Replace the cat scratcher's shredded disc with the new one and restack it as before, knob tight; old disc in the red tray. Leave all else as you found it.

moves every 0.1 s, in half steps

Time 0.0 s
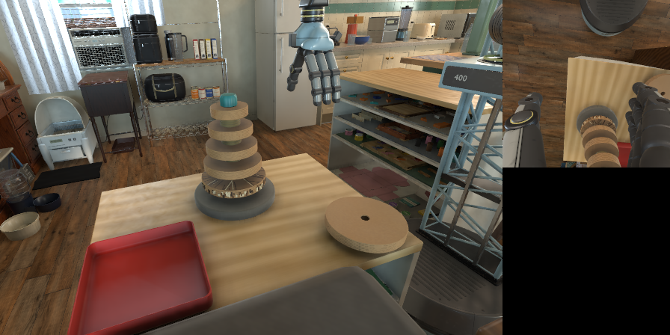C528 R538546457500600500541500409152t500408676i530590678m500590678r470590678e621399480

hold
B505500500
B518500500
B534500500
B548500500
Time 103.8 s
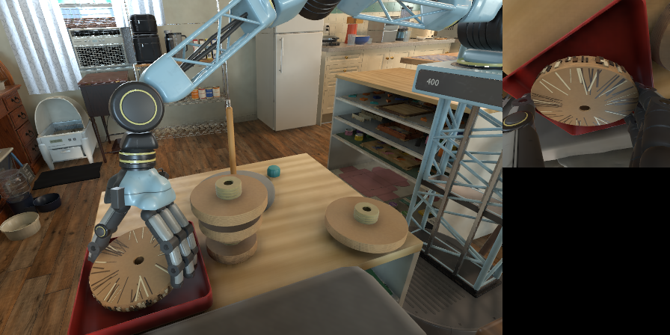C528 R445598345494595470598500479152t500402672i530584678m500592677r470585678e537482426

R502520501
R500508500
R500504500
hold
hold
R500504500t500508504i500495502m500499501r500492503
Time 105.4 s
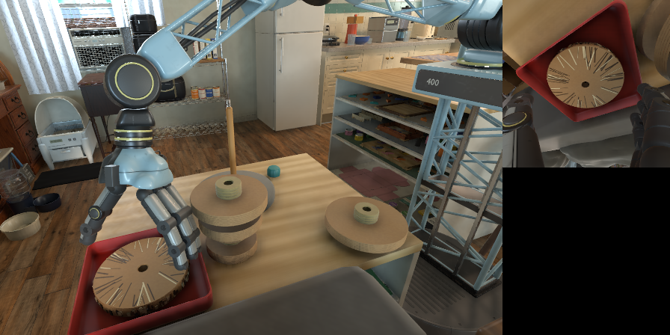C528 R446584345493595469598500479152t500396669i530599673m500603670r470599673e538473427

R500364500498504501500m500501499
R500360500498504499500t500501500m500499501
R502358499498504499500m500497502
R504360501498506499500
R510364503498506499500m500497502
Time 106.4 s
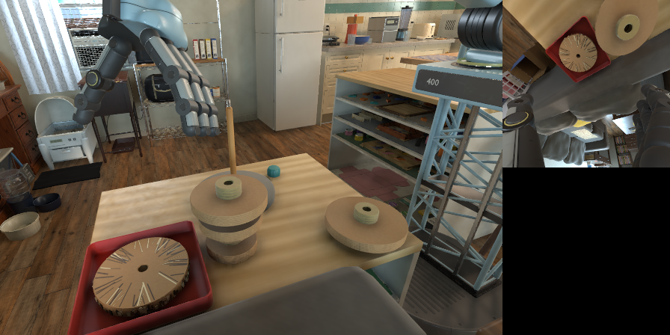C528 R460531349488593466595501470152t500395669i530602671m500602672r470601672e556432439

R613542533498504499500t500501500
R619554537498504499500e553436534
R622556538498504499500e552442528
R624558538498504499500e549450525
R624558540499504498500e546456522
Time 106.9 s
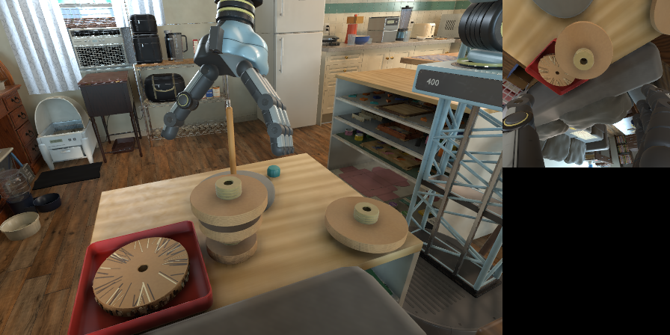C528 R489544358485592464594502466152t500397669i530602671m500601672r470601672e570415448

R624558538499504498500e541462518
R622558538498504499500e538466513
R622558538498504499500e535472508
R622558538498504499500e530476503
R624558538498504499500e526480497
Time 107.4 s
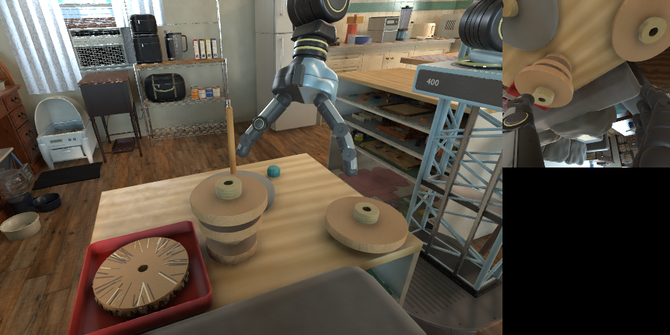C528 R520558368483591463592501462152t500397669i530602671m500601672r470601672e580407451

R624558538498504499500e522484490
R623558536498504499500
R622560533498504499500
R612564524498504499500e490508462
R596572513498504499500e470526452
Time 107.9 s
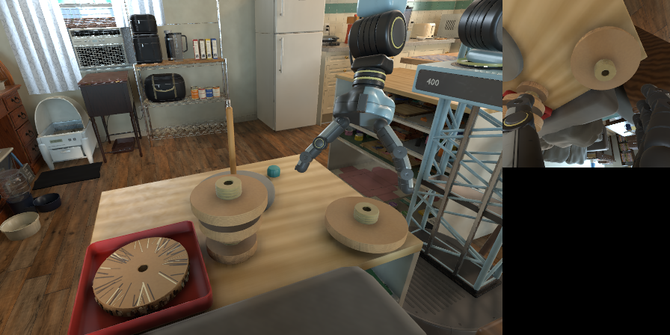C528 R550573376481590461591501458152t500397669i530602671m500601672r470601672e584404444

R561568497498504499500e457538446
R530558482
R507536481500502500500
R501518490
hold
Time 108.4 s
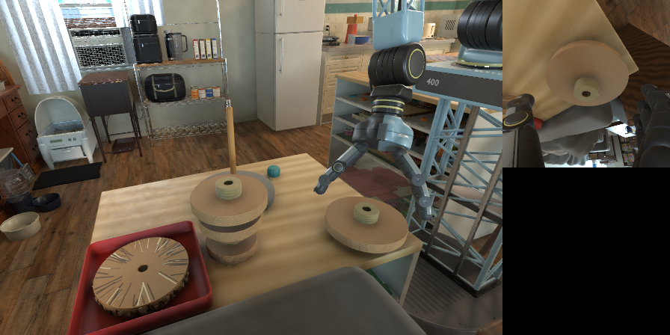C528 R559586374480590461590501456152t500397669i530602671m500601672r470601672e575412434

hold
hold
R500520500t500498499i500502499m500502499r500502499
R500540500t500496497i500504497m500504497r500504497
R500554500
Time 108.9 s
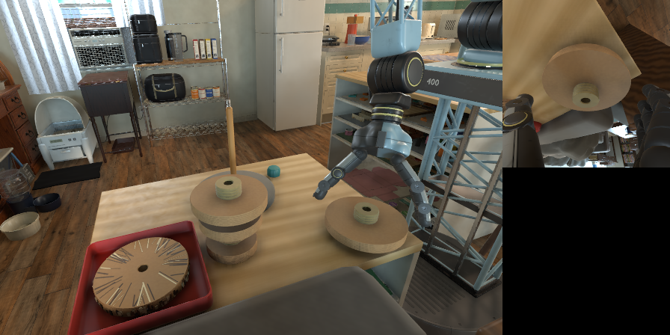C528 R559591374480590461590501456152t500395668i530604670m500604670r470604670e572415432

R499552502
R501542502
R502530501
R500516500
hold
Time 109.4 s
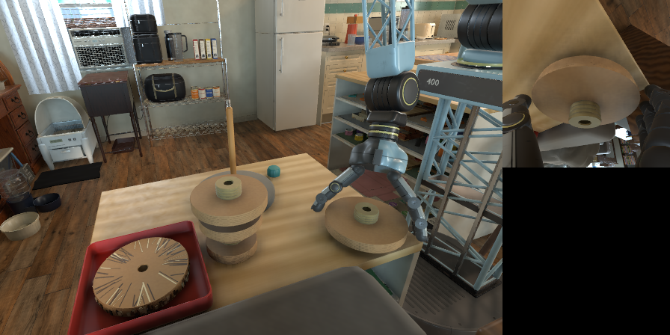C528 R559599374480590461590501456152t500393667i530606669m500605669r470605669e565424428

R500502500
R500500500
hold
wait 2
Rt500502501i500498501m500498501r500497501
Rt500505504i500495504m500494504r500494504
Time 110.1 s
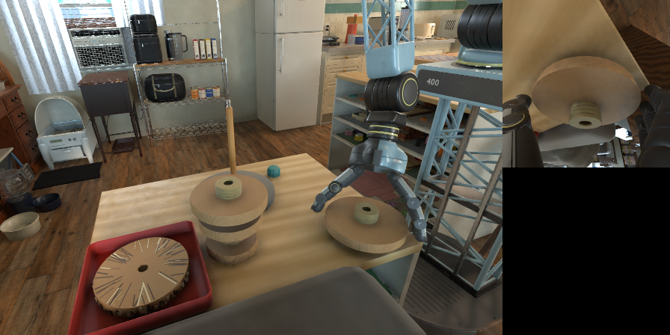C528 R559599374480590461590501456152t500393667i530605669m500605669r470604669e565424428

Rt500509506i500491506m500491506r500491506
Rt500511507i500489507m500489507r500490507
Rt500512506i500488506m500489506r500489506
Rt500512504i500488504m500489504r500489504
Rt500498499i500490502m500501499r500488502
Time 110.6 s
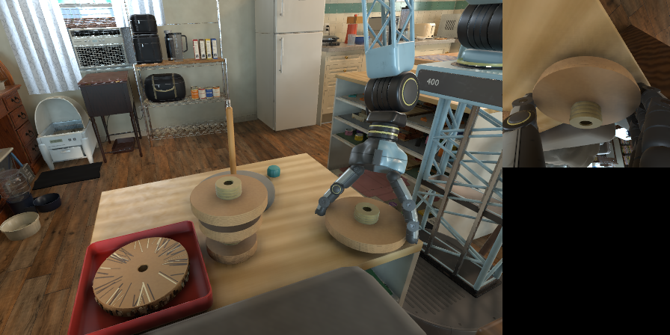C528 R559599374480590461590501456152t500404673i530590677m500594675r470589678e565424428

Rt500495497i500497501r500493501
Rt500500501i500498501m500500501r500500501
Rt500509504i500497502m500496502r500500502
R500496500t500514506i500496502m500493503r500498502
R500474500500502500500t500512505m500495502r500496502e518476518
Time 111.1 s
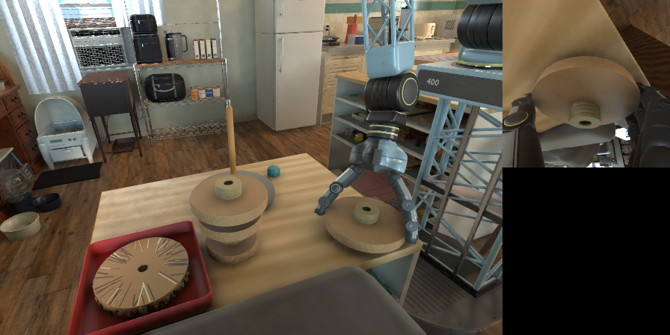C528 R559599374480590461590501456152t500403673i530589677m500594676r470589678e565424428

R500444500t500516507i500488502m500489505r500489501e542450527
R502412501500502500500
R502396501500504500500t500514507
R500388500i500492502m500491504r500492502
R500386500500504500500
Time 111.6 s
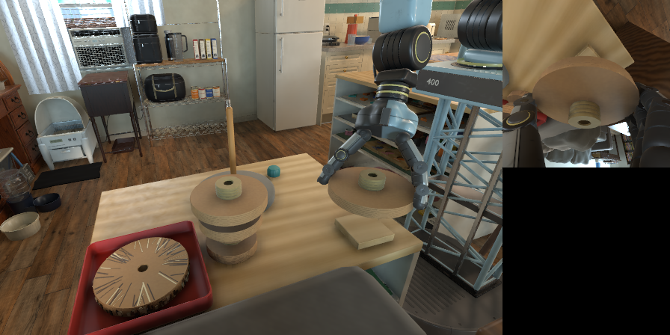C528 R559575374479590462588501453152t500402673i530585677m500593677r470586677e583406436

R495386503500504500500
R491392504498504499500
R480408511499504498500
R473428515501504498500
R466438515500504500500
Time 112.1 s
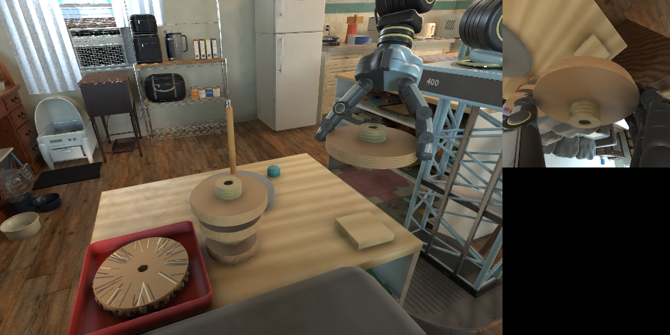C528 R555552376478590463586500449152t500402673i530586677m500593677r470586677e606391450

R457444521e532488547
R441444533498504499500i500493502m500492503e523492548
R424452540498504499500
R412460545500504500500
R406470550500504500500
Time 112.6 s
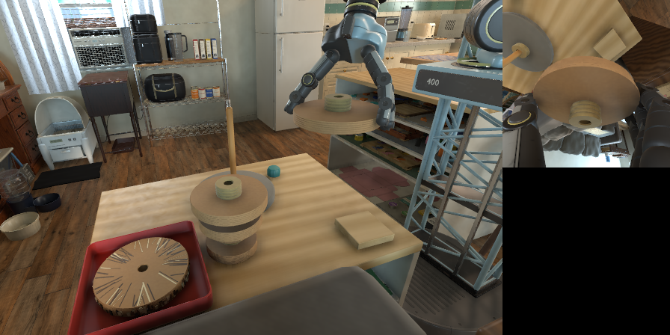C528 R537539385477590463585500447152t500402673i530586677m500593677r470586677e611390461

R403472553500506500500
R403474553500506500500
R403472553500506500500
R402474551
R401474553499504502500
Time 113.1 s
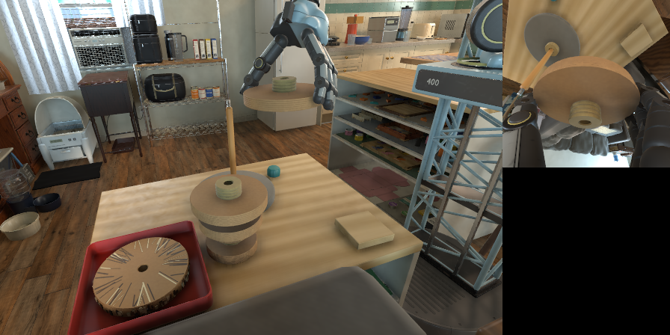C528 R513533399476590464583499444152t500402673i530586677m500593677r470586677e604394471

R404476551499504502500
R403476553499506502500e467522520
R404486551499506502500
R409500547499506502500
R428518540500506500500t500516506m500493503r500491502
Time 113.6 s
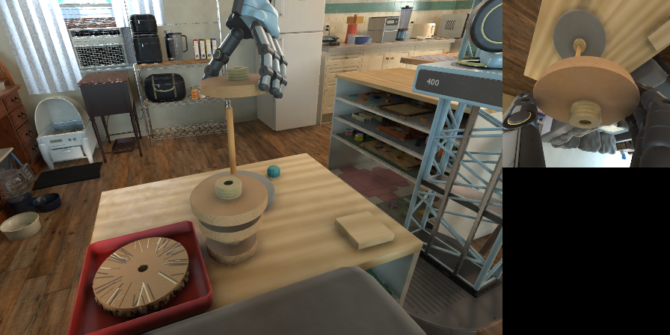C528 R489530411474590464580499440152t500402673i530586677m500593677r470586677e594401478

R455532526
R480532511501504502500
R493520502
hold
hold
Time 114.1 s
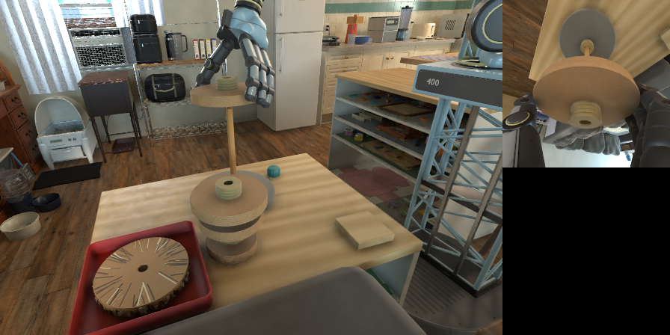C528 R485535414473590465579500438152t500403673i530586677m500593676r470586677e588405479

hold
R502502499
R502506501
R502510501
R500510500
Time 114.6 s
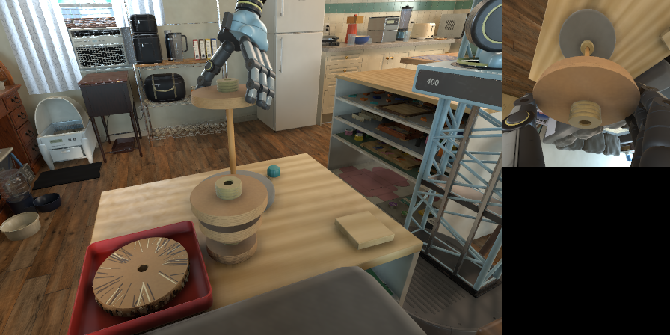C528 R485537414473590465579500438152t500403673i530586677m500593676r470586677e588405479

R500510500
R500510500
R500510500
R500510500i500492502m500494503r500490503
R502512501
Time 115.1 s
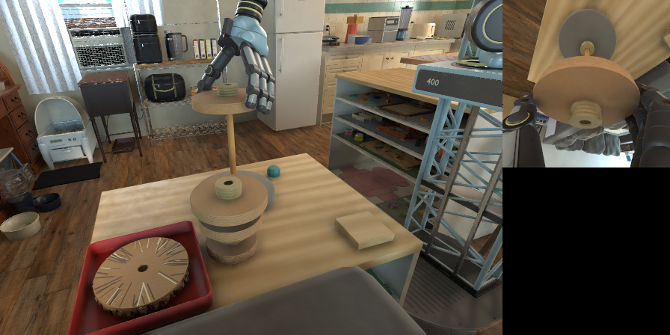C528 R485539414473590465579500438152t500403673i530586677m500594676r470586677e586406479

R502512501
R502510501
R500510500
R500510500
R500510500
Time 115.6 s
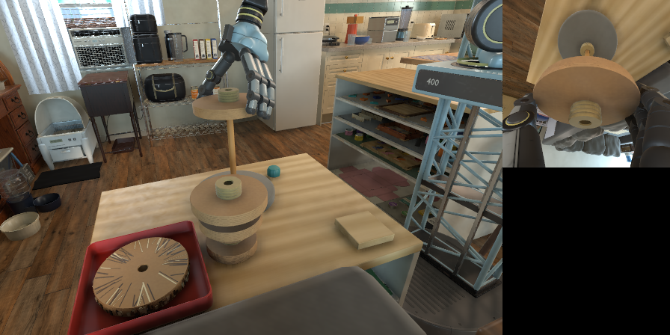C528 R485542414473590465579500438152t500404674i530586677m500594676r470587677e585408479

R500508500
hold
hold
hold
R502516499
R500534500
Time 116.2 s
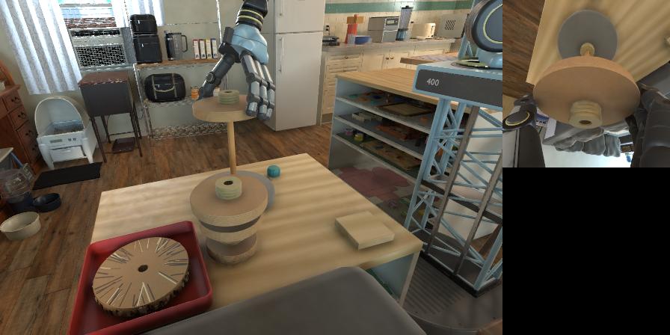C528 R485544414473590465579500438152t500404674i530586677m500594676r470586677e584408479

R500550500
R500556500
R502568501
R500578500m500494502r500489503
R500584500
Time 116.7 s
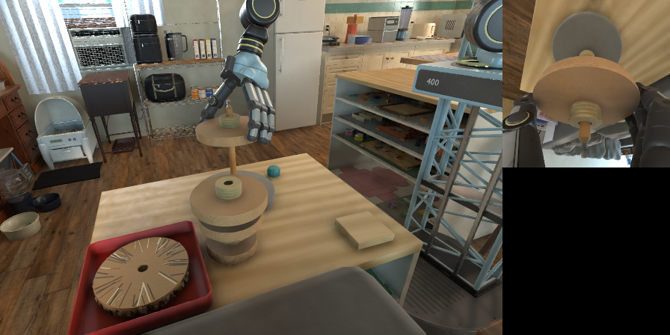C528 R485560414473590465579500438152t500403673i530586677m500594676r470586677e575416480

R500584500
R502586501
R502586501
R502584501
R500576500
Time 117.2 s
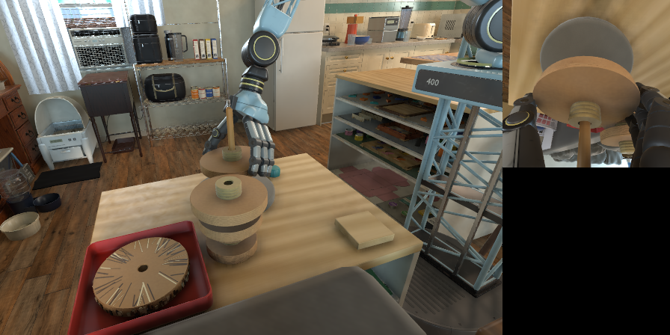C528 R485582414473590465579500439152t500403673i530586677m500594676r470586677e563428479

R500560500
R500538500
R502518501
R502508501
Ri500491503m500496502r500488504
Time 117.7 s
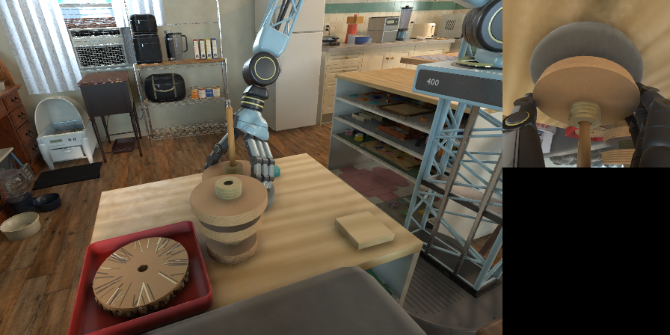C528 R485591414473590465579500438152t500403673i530586677m500594676r470586677e558434479

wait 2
R500500500t500511505i500493502m500496502r500491503
R500502500t500504502i500498501m500499501r500497501
Rt500499500i500501500m500500499r500501500
Rm500500499
Ri500501500m500501499
Rt500501500r500501500
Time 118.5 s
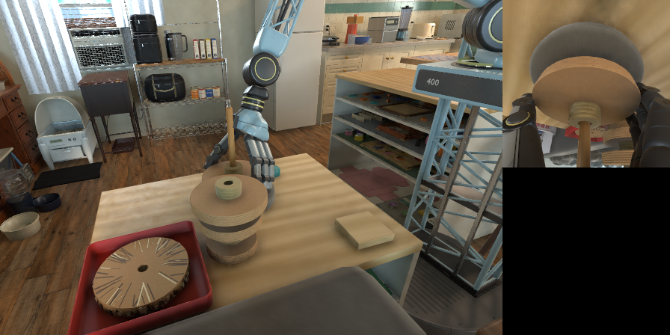C528 R485591414473590465579500438152t500400672i530588676m500595675r470589677e558434478

Rt500499499i500503500m500504498r500502500
R500496500t500496497i500506499m500506496r500508498
R500474500t500494495i500512495m500509494r500512495
R500444500t500492495i500512494m500510493r500512494
R500412500t500491494i500512493m500512492r500511493e546444501
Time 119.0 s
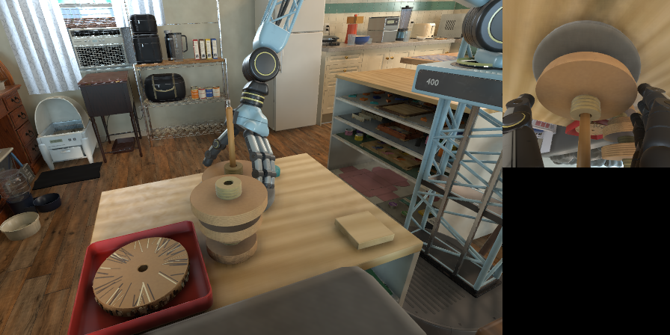C528 R485586414473590465579500438152t500396668i530599673m500604669r470600673e560431479

R500392500t500494496i500508494r500508494e556432500
R499380498i500505496m500504496e564430502
R499376498t500499499m500500499e566432502
R500380487m500498501e564440496
R499390475m500498502e556448485
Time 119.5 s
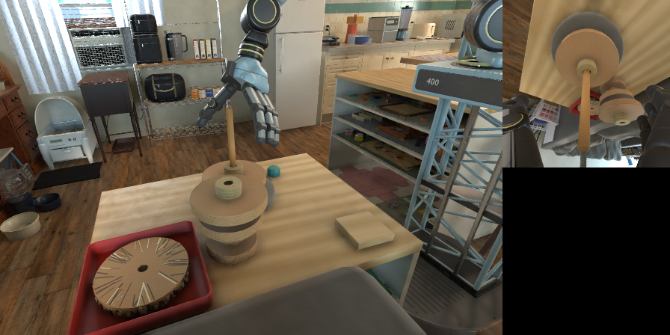C528 R485557413472590466579501438152t500390665i530607667m500611664r470608667e576414479

R501420452m500497502e534464468
R501452432m500497502
R503494405
R503522390501500498500
R503544382
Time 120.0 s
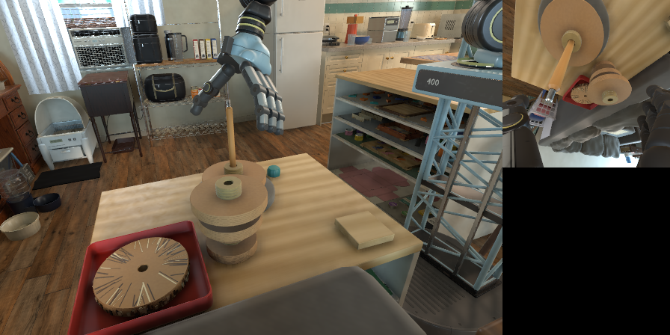C528 R486548395473590465579500438152t500390665i530608667m500608666r470608667e578410466

R502548384
R505550391
R503544403
R503534424
R503524447
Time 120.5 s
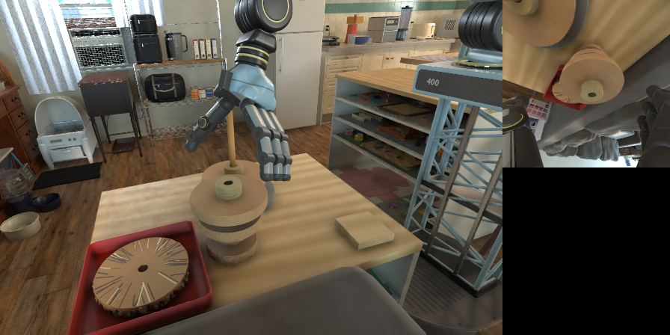C528 R486559369474590466579499438152t500390665i530608667m500608667r470608667e569416446

R501512473
R500506492
hold
hold
R501520498t500504503i500497502m500497502r500495503
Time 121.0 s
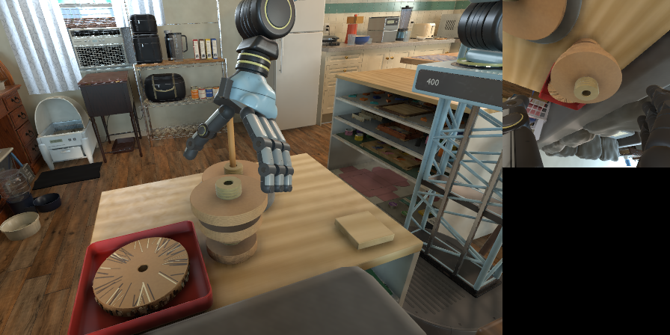C528 R486561365473590466579500438152t500390665i530608667m500608667r470608667e569417442

R501542498t500508506i500493505m500494505r500492506
R501558496t500511507i500490507m500491507r500489507
R501556498t500506504i500490507m500490507r500495504
R502546499t500506504i500496503m500495503r500494503
R502532499t500499500i500501500m500499500r500499500
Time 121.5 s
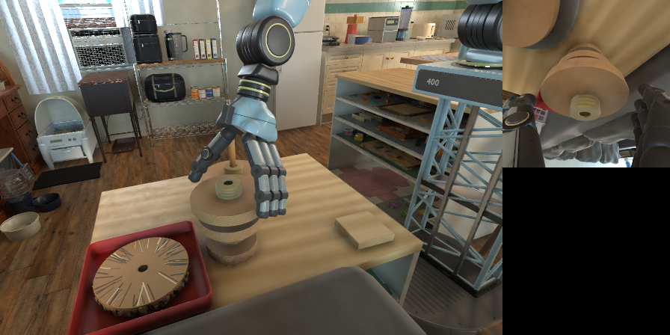C528 R487573365473590466579500438152t500399671i530597674m500598674r470598674e563424440

R502516499t500504502i500499501m500498501r500497502
R500506500t500503501i500498501m500499501r500500501
Rt500504502m500501500r500501499
Rt500507503i500496501m500499500r500499500
Rt500511505i500494502m500496501r500496501
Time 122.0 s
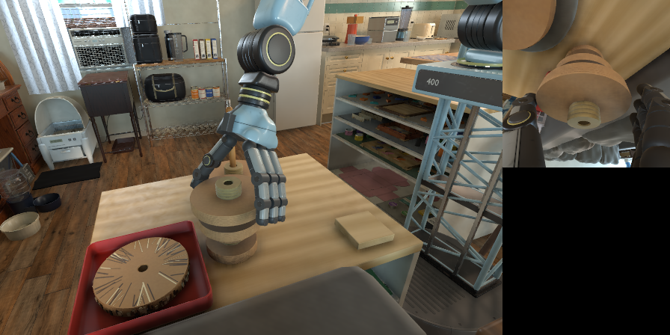C528 R487575364473590466579500438152t500404673i530595675m500597674r470597674e562425439

Rt500511505i500494502m500495502r500495502
Rr500496502
Rt500491496i500504499m500501500r500502500
Rt500487494
Rt500487494
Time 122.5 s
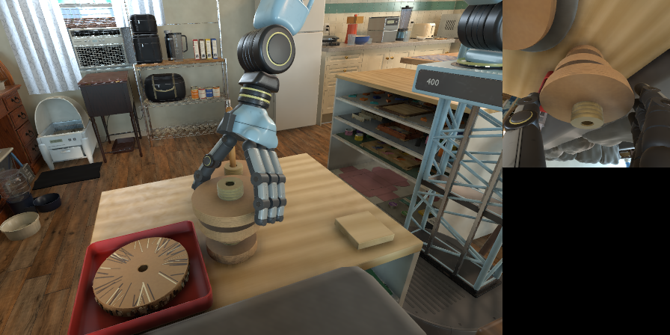C528 R487575364473590466579500438152t500405675i530594676m500594675r470595675e562425439

Rt500496498
Rt500506503i500498501r500497501
Rt500511504i500494503m500496503r500493503
Rt500513503i500491502m500493503r500490503
Ri500489502m500490503r500490502
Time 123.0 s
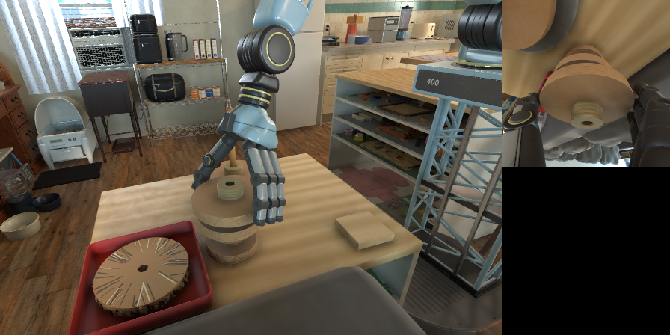C528 R487575364473590466579500438152t500410676i530590678m500592677r470590677e562425439

Rt500502500i500489500m500489501r500490501
Rt500496500i500490500m500489500r500491500
Rt500499500i500490500m500490500r500490500
Rt500499500i500490500m500502500r500490500
Ri500490499r500489499
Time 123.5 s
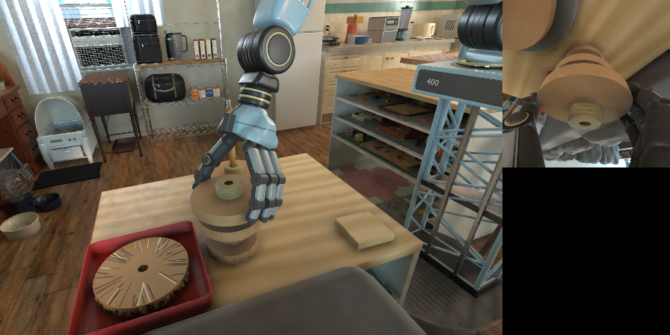C528 R487575364473590466579500438148t500409675i530574678m500580678r470575678e562425439

Rt500505502i500501500m500496501r500502500
Rt500512504i500501501m500492501r500501501
Rt500518506i500499502m500490502r500498502
R500490500t500515505i500494502r500494502
R500466500t500513503i500491501m500489501r500491501
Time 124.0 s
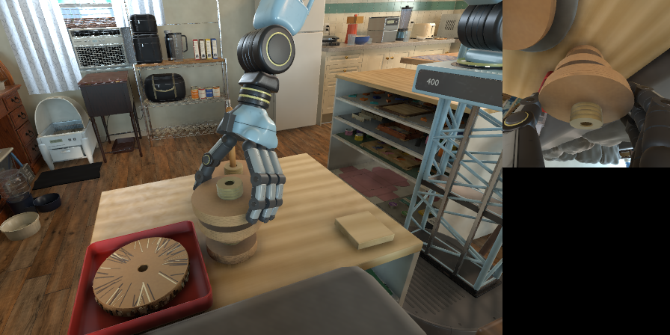C528 R487575364473590466579500438145t500413677i530575678m500581678r470576678e562425439

R500434500i500490501m500488502e533462509
R502404501m500488502r500491501e548448514
R501390502i500493501e555444520
R501384511
R499388525
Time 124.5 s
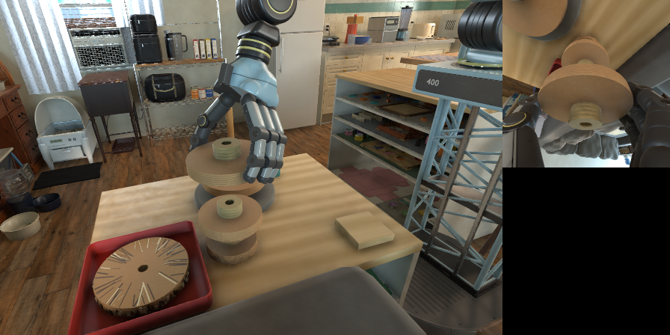C528 R487552365473590466579500438143t500413676i530573678m500580678r470574678e573413443

R499400548
R496416572
R493442596
R493466608
R494486615
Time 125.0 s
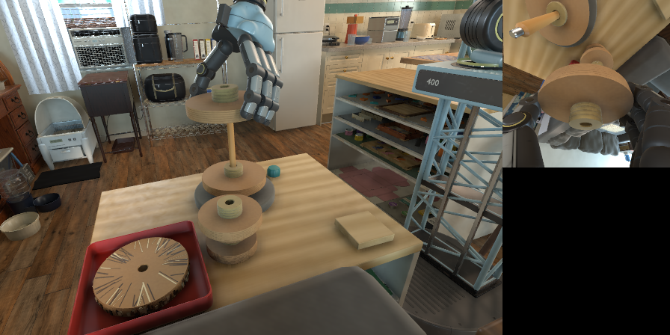C528 R486534384473590466579500438143t500413676i530573678m500580678r470574678e584404459

R493494617
R496500615
R495506605
R496512578e506504543
R498516551e500504527
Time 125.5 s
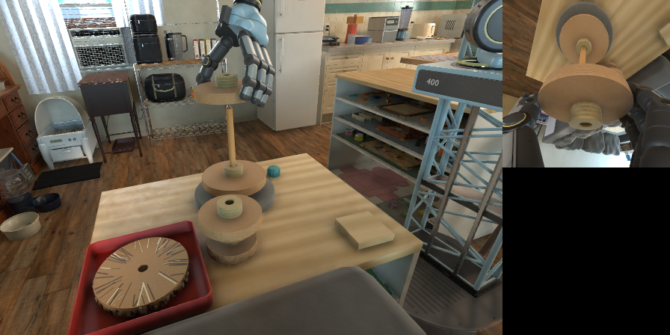C528 R484534410473590465579500438143t500413676i530573678m500580678r470574678e588404475

R499510525e500502513
R501504511500500500500e501502504
hold
hold
hold
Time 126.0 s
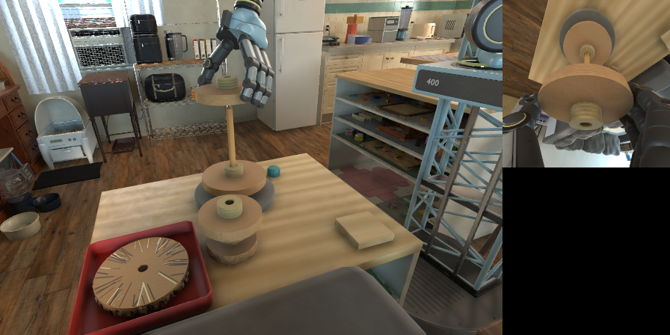C528 R484536414473590465579500438143t500413676i530573678m500580678r470574678e588405477

R501502498
R501506498
R502510499
R502512501
R502512501
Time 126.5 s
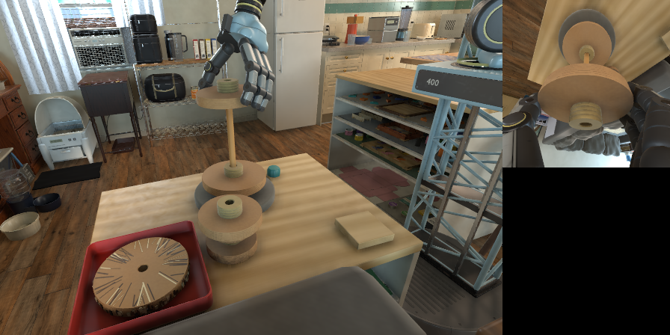C528 R485538414473590465579500438143t500413676i530573678m500580678r470574678e587405477

R500512500
R498512499
R500512500
R500510500
R500510500
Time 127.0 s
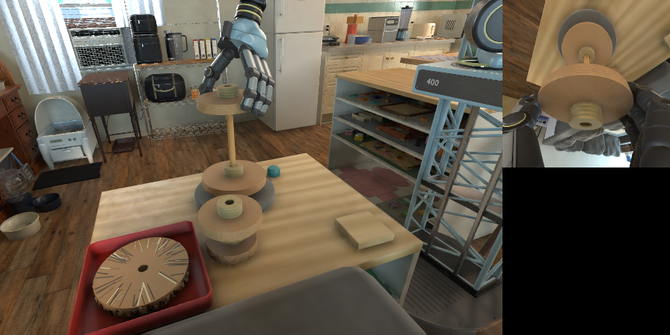C528 R485541414473590465579500438143t500413676i530573678m500580678r470574678e585406477

R500510500
R501512498
R501512498
R500512500
hold
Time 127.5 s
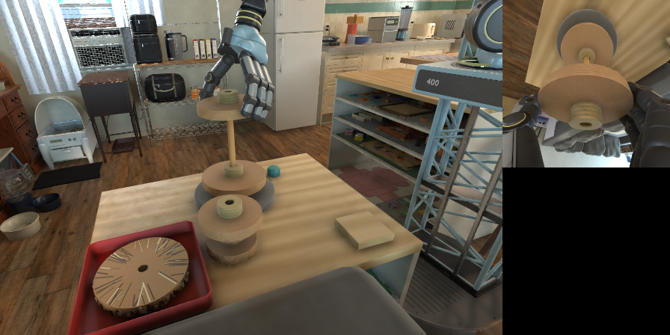C528 R485544413473590465579500438143t500413676i530573678m500580678r470574678e584408477

R502502501
hold
hold
hold
R500516500
R500532500
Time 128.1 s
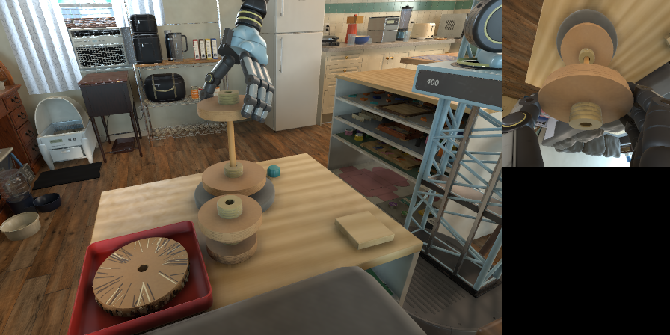C528 R485545413473590465579500438143t500413676i530573678m500580678r470574678e583408477

R500546500
R499552502
R500562500
R500574500
R500580500
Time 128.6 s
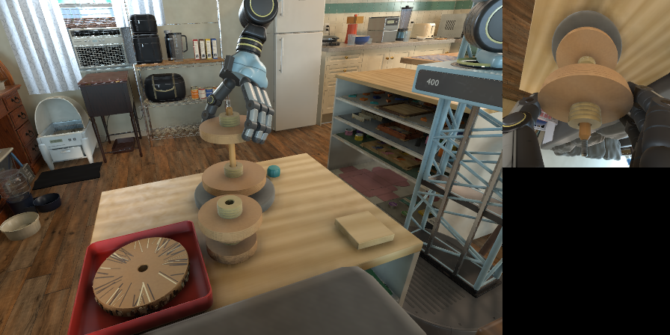C528 R485559413474590465579500439143t500413676i530573678m500580678r470574678e575415478

R501582502
R500578500
R500574500
R500554500
R502536501
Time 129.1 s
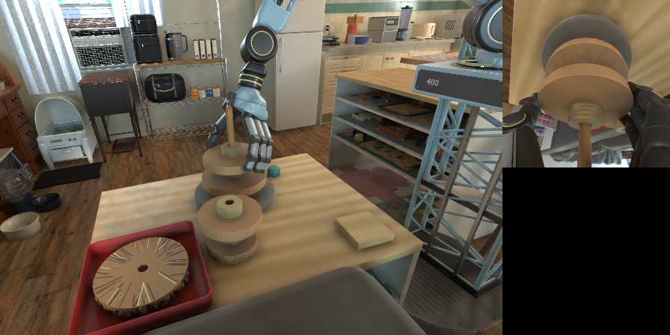C528 R484578413474590465579499439143t500413676i530573678m500580678r470574678e564426478

R502516501
R500506500
R500502500
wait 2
Rt500506502i500497501m500494501r500497501
R500504500t500501500i500500501m500501500r500500501
Rt500499500i500501500r500501500
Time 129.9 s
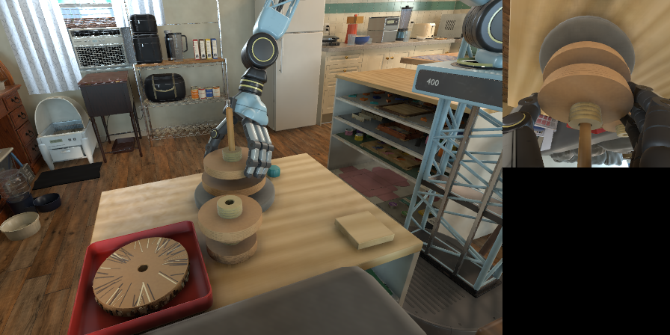C528 R484581414473590465579500438146t500412675i530574678m500581678r470576678e563427478

hold
Rt500500501i500501500m500500501r500501500
Rt500500501m500501500
Rt500497500i500505500m500504500r500505500
R501496498t500496501i500510500m500505501r500511500
R501472498t500493498i500514499m500510499
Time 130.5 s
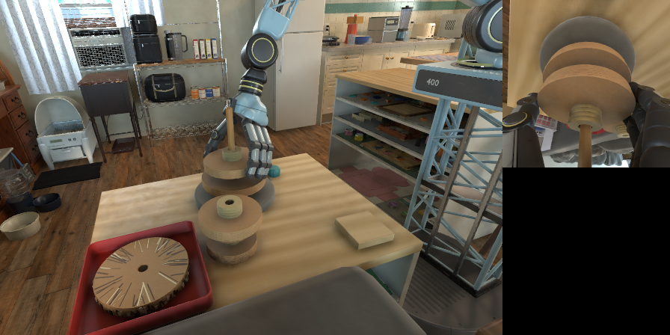C528 R484581414473590466579500438152t500406675i530580678m500586678r470582678e563428478

R501440498t500491495i500515497m500510497r500513497
R500404500t500490494i500512496m500509496r500510496e553442497
R501384498t500495497m500505497e564432494
R501378484t500499500r500504498
R502390465t500503501r500502499
